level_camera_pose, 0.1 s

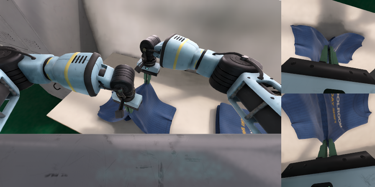R 37 449 439, -2 100 -4, -91 0 42, 7. L -51 449 254, 2 100 5, -92 0 40, 6. Base. Head 0 52. Camera 1432, 0 79 62, 100 0 0
R509612360498600496409500542007 L487612313502600505408500540006 B500500500 E500500

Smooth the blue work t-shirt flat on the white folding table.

R509606360498600495409500542008 L487606313502600505408500540007
